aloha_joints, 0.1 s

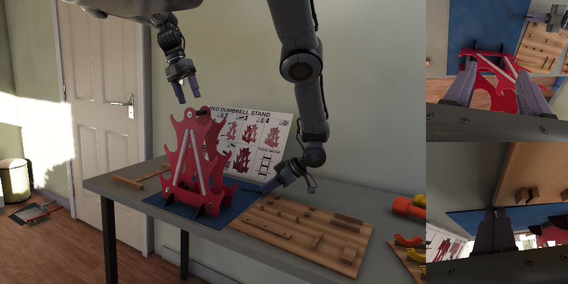R joints 46 11 -104 15 -42 52 0, 442 -156 18, -16 69 -70, -97 -22 0, 5. L joints 82 52 -103 130 -54 -12 -15, 341 109 325, 4 -40 -92, 6 -91 40, 56. Torso joints 651. Base. Camera -415 -477 400, 82 52 -24, 54 -84 4
[1.431, 0.904, -1.803, 2.266, -0.942, -0.208, -0.268, 0.59, 0.798, 0.190, -1.819, 0.267, -0.727, 0.901, 0.003, 0.05, 0.651, 0.000, 0.000, 0.000]

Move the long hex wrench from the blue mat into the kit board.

[1.432, 0.903, -1.802, 2.267, -0.943, -0.207, -0.266, 0.59, 0.808, 0.272, -1.649, 0.402, -0.865, 0.747, -0.112, 0.06, 0.650, 0.000, 0.000, 0.000]
